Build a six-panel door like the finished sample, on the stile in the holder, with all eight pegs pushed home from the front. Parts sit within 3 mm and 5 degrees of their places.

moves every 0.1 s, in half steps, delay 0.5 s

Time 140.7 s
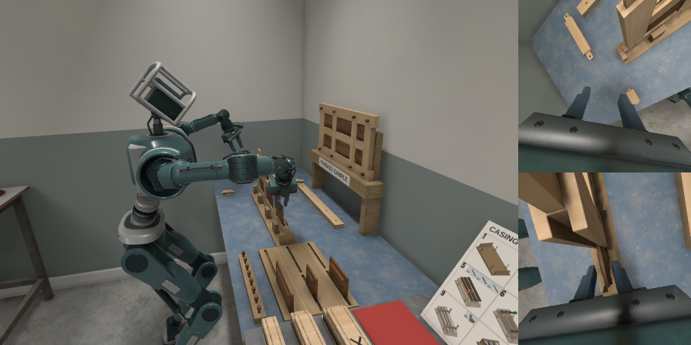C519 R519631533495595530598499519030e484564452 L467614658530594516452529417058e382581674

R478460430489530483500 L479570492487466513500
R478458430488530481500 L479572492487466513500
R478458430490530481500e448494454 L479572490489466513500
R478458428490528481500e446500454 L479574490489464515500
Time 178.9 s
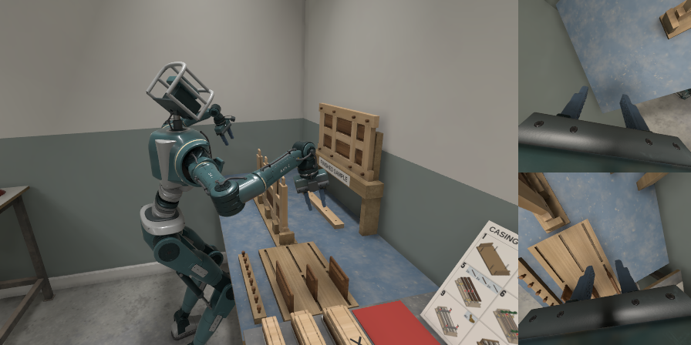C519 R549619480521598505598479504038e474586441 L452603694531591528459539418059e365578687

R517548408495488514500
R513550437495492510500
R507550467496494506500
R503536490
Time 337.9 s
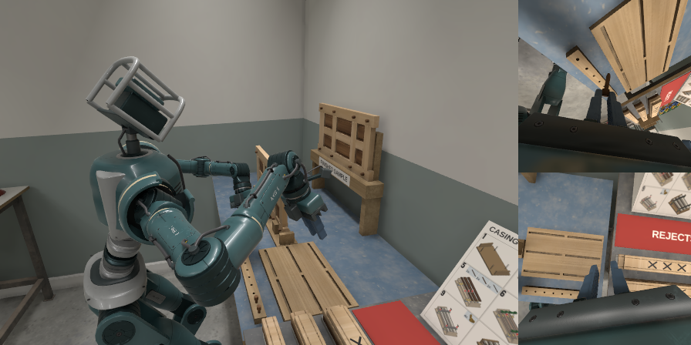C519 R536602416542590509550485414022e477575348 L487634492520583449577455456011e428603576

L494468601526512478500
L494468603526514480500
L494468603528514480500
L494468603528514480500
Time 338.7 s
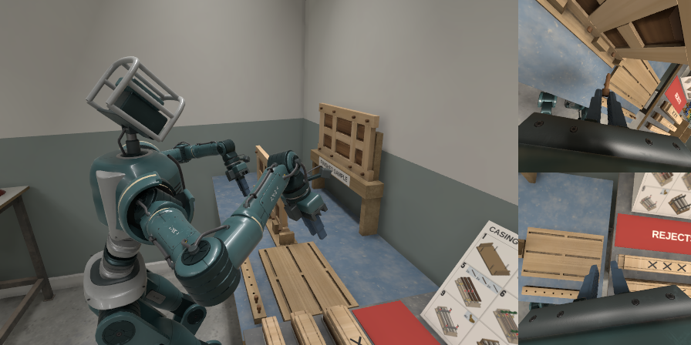C519 R536602416542590509550485414022e477575348 L485621535542587475549455426011e401590591

L495466607533512485500e450480502
L495466607533512487500e456486500
L497468607533512487500
L502470600533512489500
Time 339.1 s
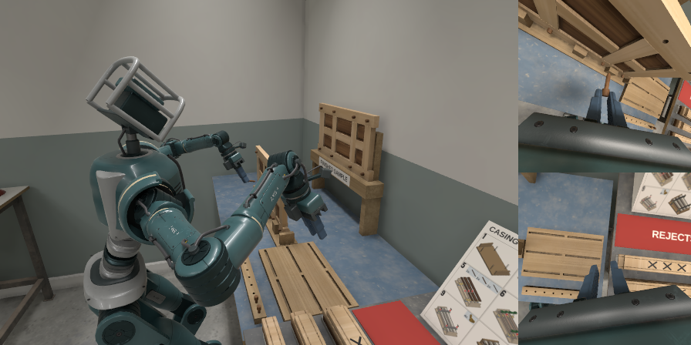C519 R536602416542590509550485414022e477575348 L483614557551585489537467413011e388586593

L514484577527508492500
L528494550520506494500
L530504526512502497500
L525506510
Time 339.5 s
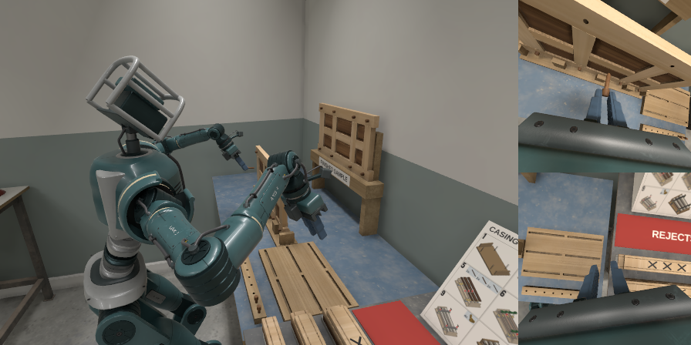C519 R536602416542590509550485415022e477574348 L482607580559581504526486404011e379583593

L516506503
hold
L504500500
hold
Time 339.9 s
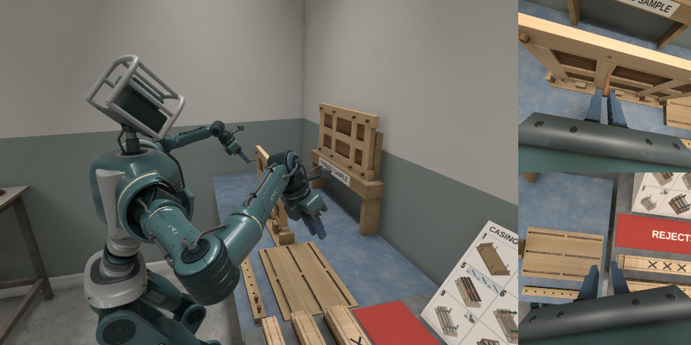C519 R536602416542590509550485414022e477574348 L486605592563577513520500402011e380583593

hold
hold
hold
L510498505498500502500
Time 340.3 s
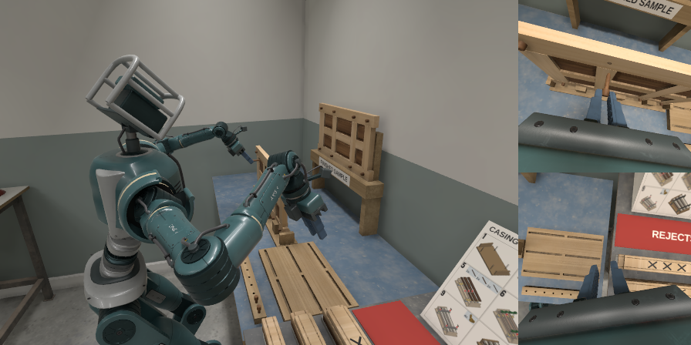C519 R536602416542590509550485414022e477574348 L489606592563577514521500402011e382584593

L523498510498500504500
L527498510
L521500506
L516500505
L518500503
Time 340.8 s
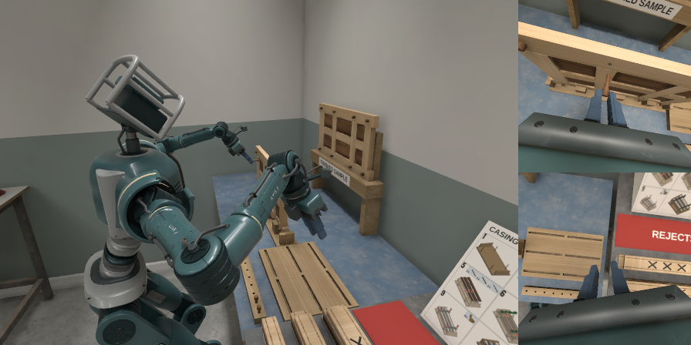C519 R536602416542590509550485414022e477574348 L489606593562577513521500402011e383584593

L520500502
L520500504
hold
L504500502
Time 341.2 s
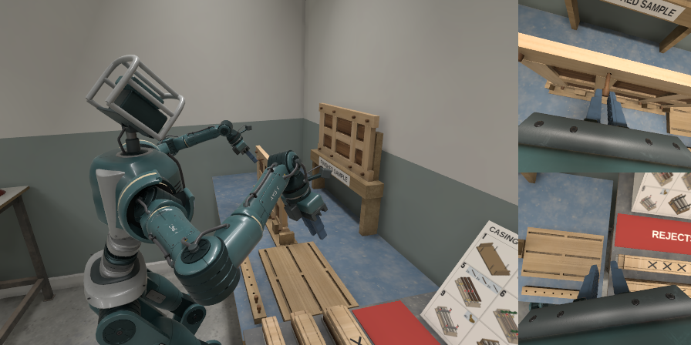C519 R536602416542590509550485414022e477574348 L494605594561578513521500402011e389584593

hold
hold
L506500502
L512500503
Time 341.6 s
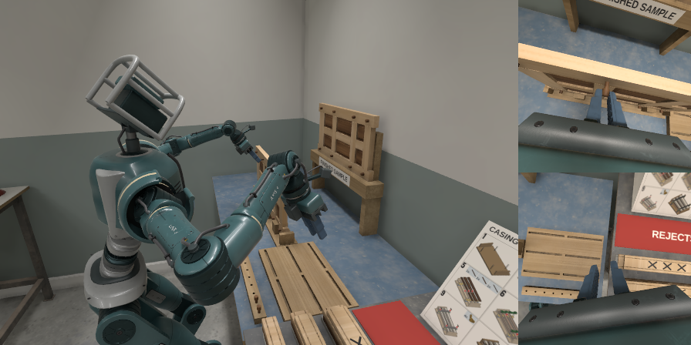C519 R536602416542590509550485414022e477574348 L498606595561578513521500402011e392585593

L516500503
L516500503
L522498504
L527498506
L520500504
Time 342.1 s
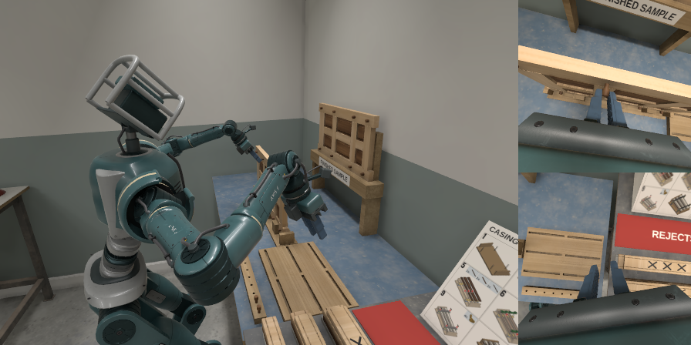C519 R536602416542590509550485414022e477574348 L499606595561578513521500402011e394585593

hold
hold
hold
L498500500
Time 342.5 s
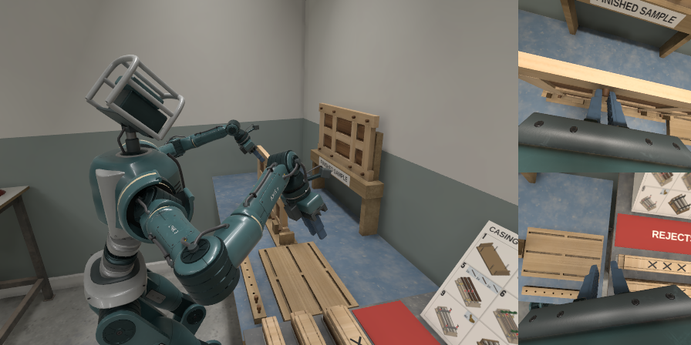C519 R536602416542590509550485414022e477574348 L503606596561578513521500402011e398585592

L490500499
L486500497
L486500497
L490500499
L494500498500500500514
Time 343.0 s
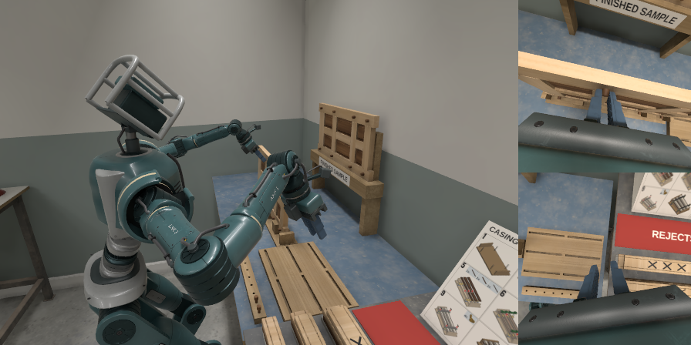C519 R536602416542590509550485414022e477574348 L504606596561578513521500402011e399585592

L498500498500500500510
hold
L500500500
hold
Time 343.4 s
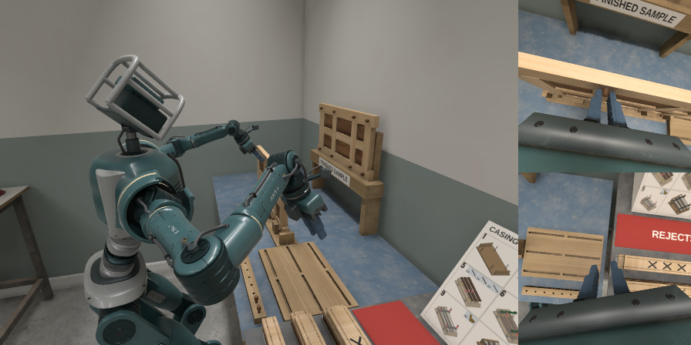C519 R536602416542590509550485414022e477574348 L501606596561578513521500402011e396585592

hold
R492508503499502510513 L476490496
R482520505498506520500 L447480490500500502500
R469532509496508526500 L415480493501496508500
R459542511495508533500 L395486496501490514500
R455546514495508537500 L386494501504486520500
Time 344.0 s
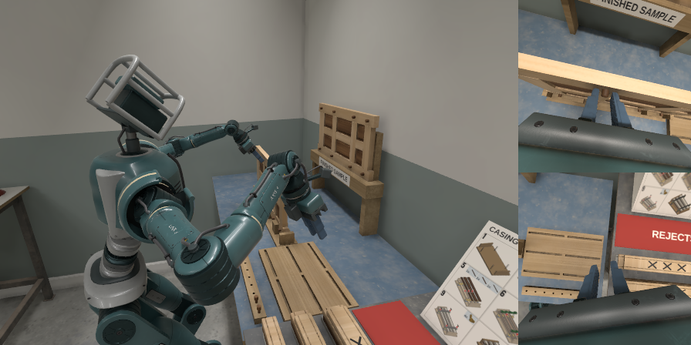C519 R536602416542590509550485414022e477574348 L501605595561578513521500402021e395585592

R455548514495510537500 L382498504504486522500
R455548514495510535500 L380500506504486522500
R455544512493510535500 L382500506504484522500
R455544512493508537500 L394500505504486520500
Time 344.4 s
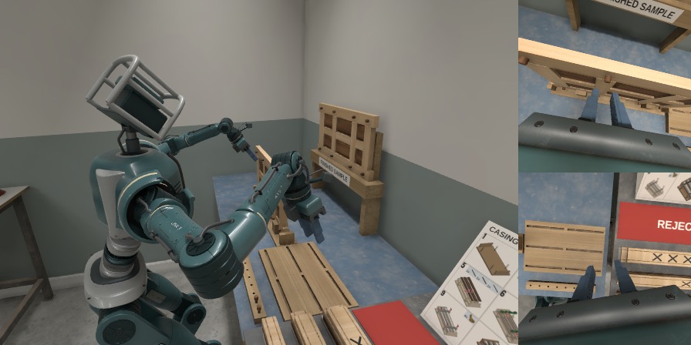C519 R531607417528596506548491413035e480571351 L488602594558580515523501403021e383583593

R457542514493508537500 L412500503501488518500
R457542514491510535500e526484528 L436500503501490514500
R457542514491510535500 L458500501501494510500
R457540514491508535500 L480500502
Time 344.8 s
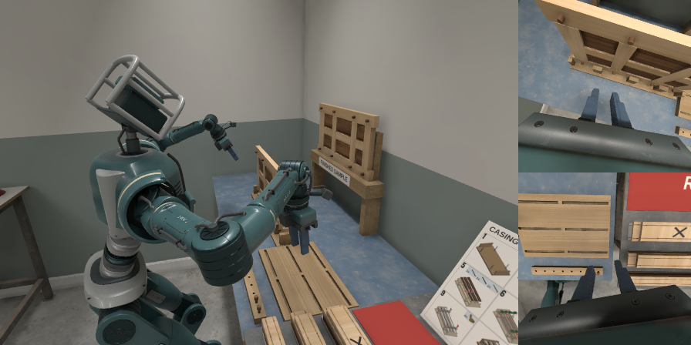C519 R521617420503600500543499410035e485569354 L463601595544587523533508406021e367580592

R457542512489508535500 L494500500
R457540514489508533500e531516532
R457540514489510535500
R455540514489508535500
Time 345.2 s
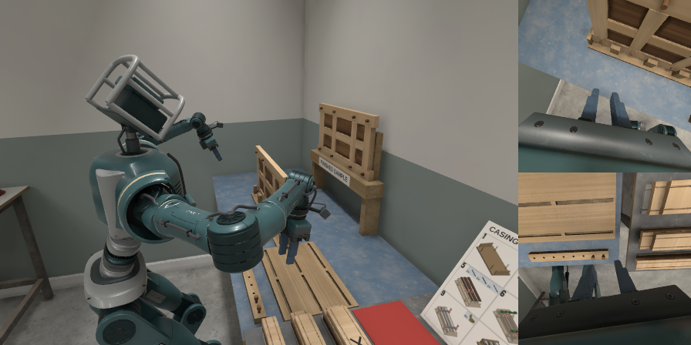C519 R512626422477597494536503407035e490566360 L447601596533590528539514409021e359578589

R457542514489508533500
R457542514487508533500
R461544513487508533500e527534538
R473548508490504525500e520540528
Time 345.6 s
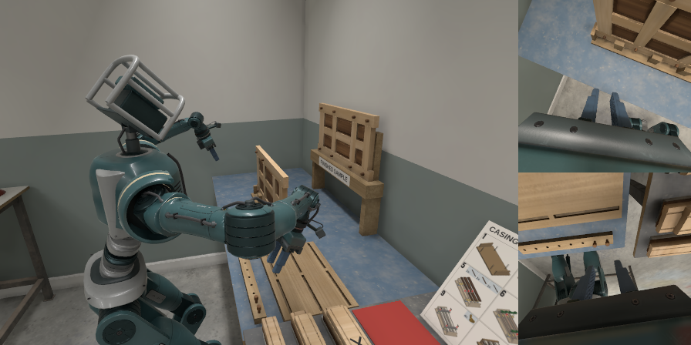C519 R503634425453588489529504405035e497569367 L445601596532591528539514409021e358578589

R484546503495502514500e514534521
R494534502498502506500e509518517
R498522502
hold
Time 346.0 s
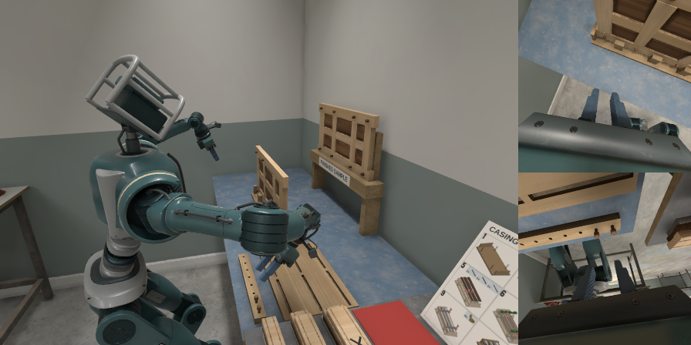C519 R494643428432572485523501403035e503573375 L445601596531591528539514409021e358578589

hold
R500500500500500500500
hold
hold
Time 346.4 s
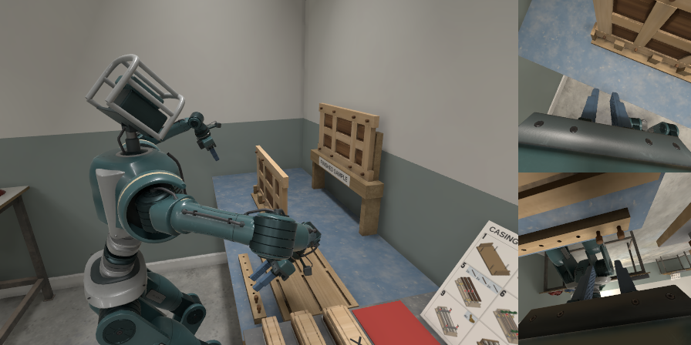C519 R491652429425564484521500402035e505578379 L445601596531591528539514409021e358578589

hold
R502512498
R502526498498498502500
R500540498
R500544500500498500489
R500534500
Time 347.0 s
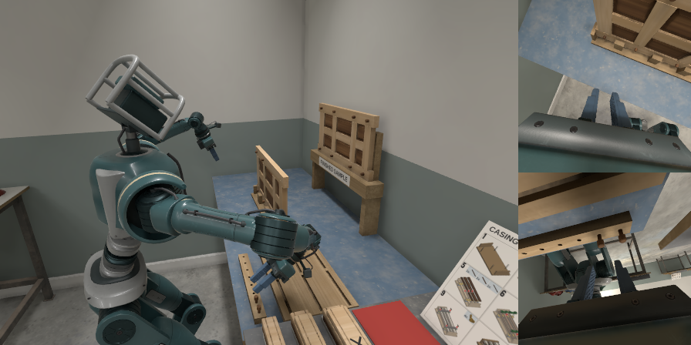C519 R491652429425564484521500402035e505578379 L445601596531591528539514409021e358578589

R500522500
R500510500
hold
hold
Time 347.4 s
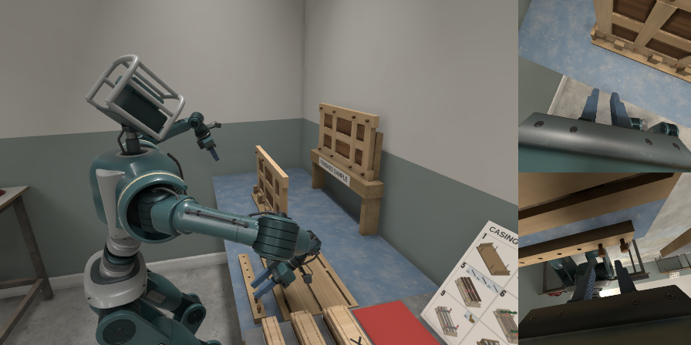C519 R491659429424563483522499402029e507582382 L445601596531591528539514409021e358578589

R500500500500500500476
hold
hold
hold
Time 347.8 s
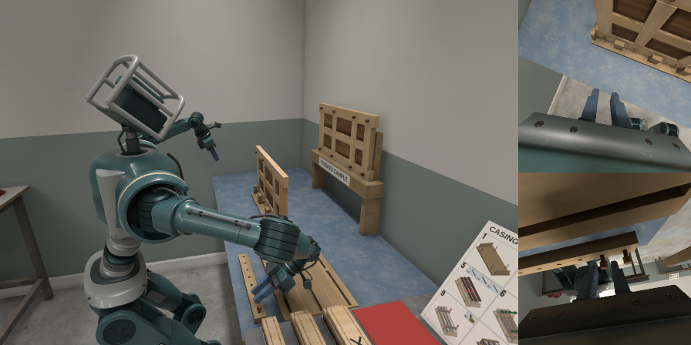C519 R491662429425563483522500402024e507583383 L445601596531591528539514409021e358578589

R500494500
R500480500
R500464500
R500450500
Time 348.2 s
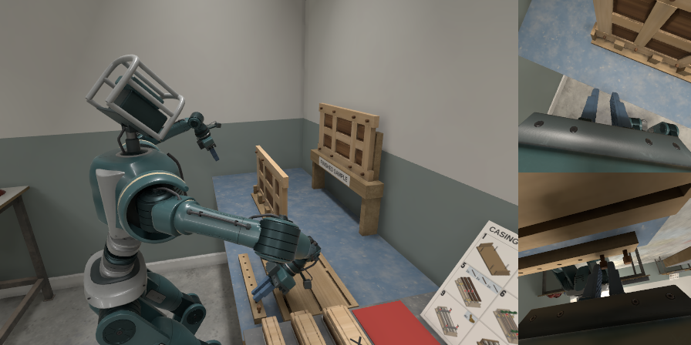C519 R491662429425563483522500402012e507583383 L445601596531591528539514409021e358578589

R500452500
R500466500
R500484500
hold
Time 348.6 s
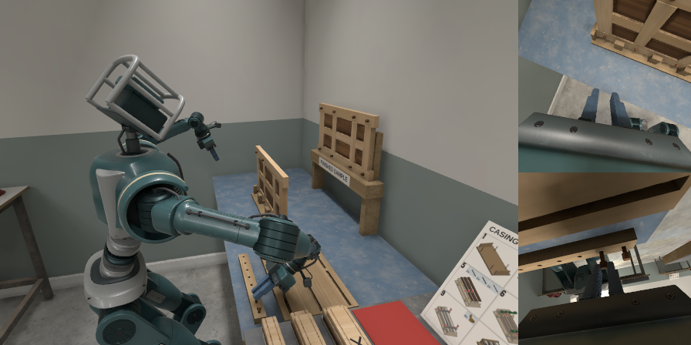C519 R491659429425564483522500402012e506582381 L445601596531591528539514409021e358578589

hold
hold
R500496504502502496500
R499492514503504492500
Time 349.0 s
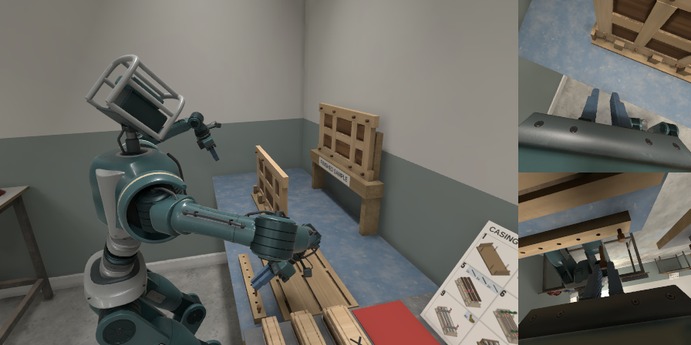C519 R491651429425564483522500402012e505579379 L445601596531591528539514409021e358578589

R499484536507504483500
R499478558510504479500
R498472580514506473500
R498468595518508468500
R498464602517510464500e510464529
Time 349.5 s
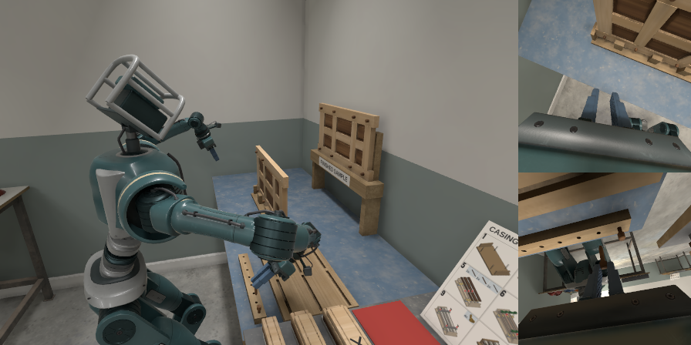C519 R491650430426566484521500402012e505578378 L445601596531591528539514409021e358578589

R498462602517510466500 Le500500500
R498462602517510466500
R498460602517510466500
R500462598517508466500
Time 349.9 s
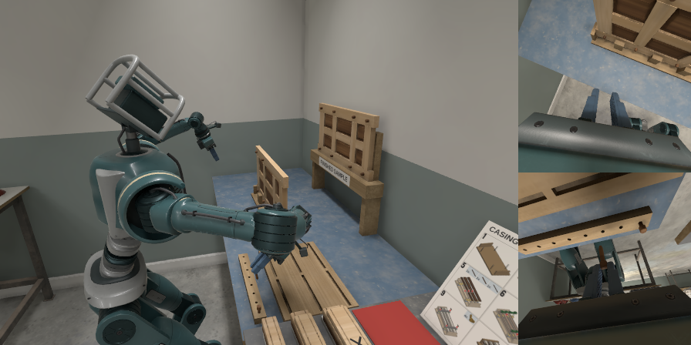C519 R490645445440580494518505402012e506575381 L445601596531591528539514409021e358578589

R500462598517508464500
R500462598517508464500
R500460598517510466500
R500458598517510466500
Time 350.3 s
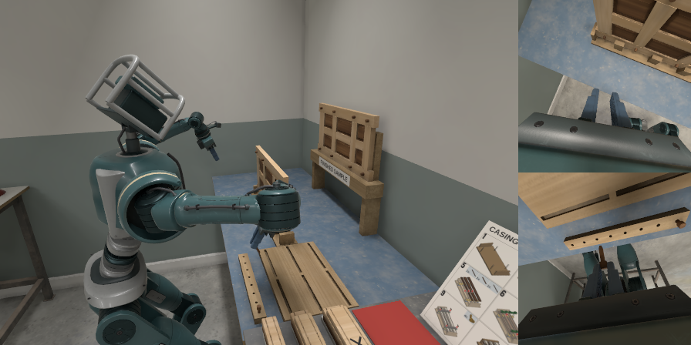C519 R490636470464593509513514402012e509566390 L445601596531591528539514409021e358578589

R500460596515508465500e487446581
R500458598515508465500e479444586
R502456598517508464500e471448589
R500456598517508466500e467456587
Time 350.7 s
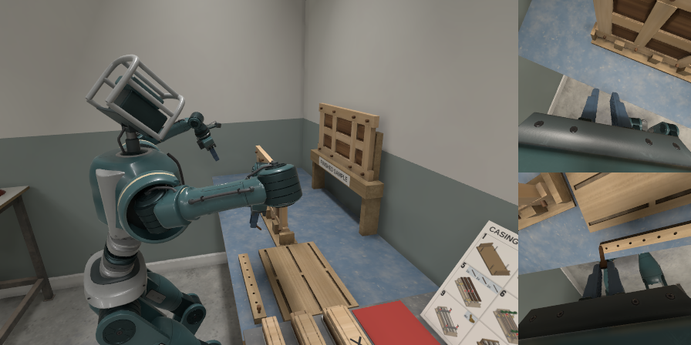C519 R490629488486597520512522403012e510558404 L445601596531591528539514409021e358578589

R500456598517508466500e461460587
R500454600517510464500
R500454600517510464500
R502454600515508465500
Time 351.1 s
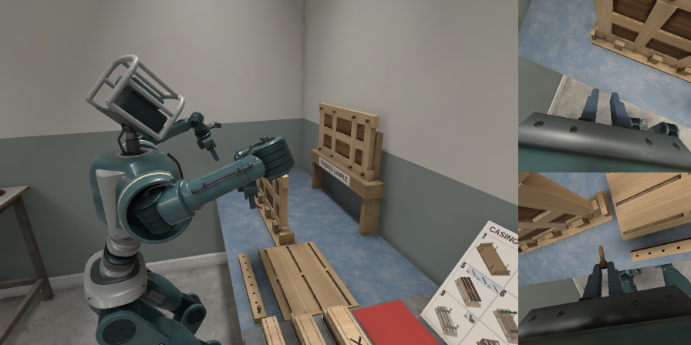C519 R490620509513594531512530405012e506547423 L445601596531591528539514409021e358578589

R508456594515508467500e442484581
R520472573512506473500
R534488547508504479500
R536502523505504490500
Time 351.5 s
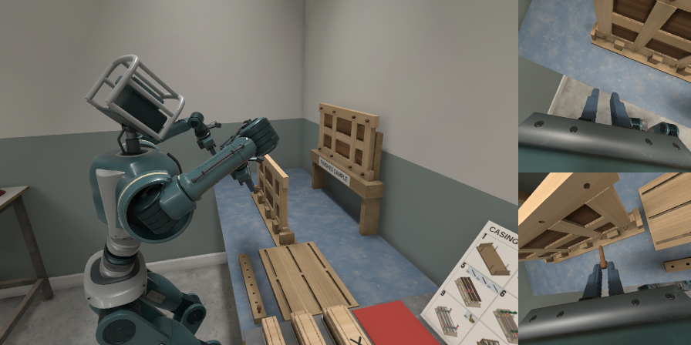C519 R490611529537584540515537408012e496540442 L445601596531591528539514409021e358578589

R529506510504502496500
R518506503
R510504501
R504502500
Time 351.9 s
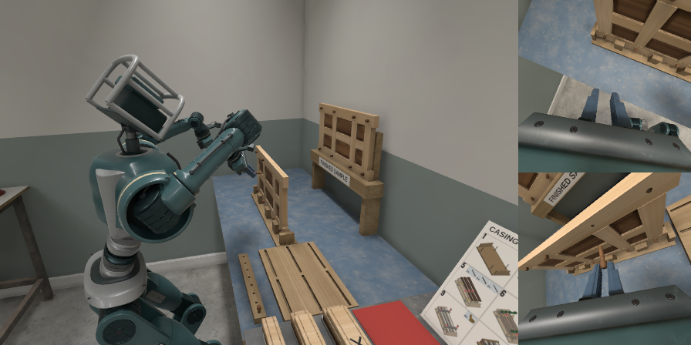C519 R494604545555571545519542411012e488538455 L445601596531591528539514409021e358578589

hold
hold
hold
hold
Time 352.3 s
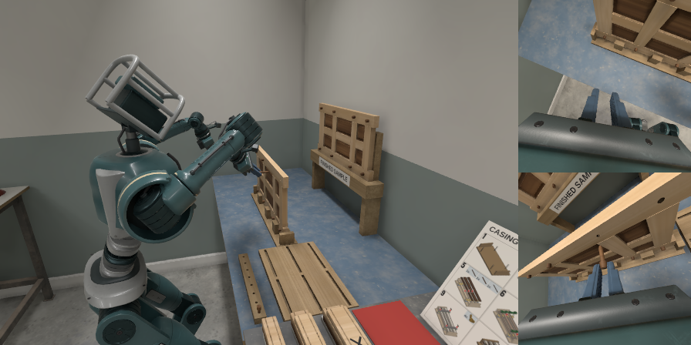C519 R498605547556569545519543412012e489540455 L445601596531591528539514409021e358578589

R514500503496498504500
R527498506495498506500
R527498506 L500500500
R520500504
R516502503e500500498
R518500503
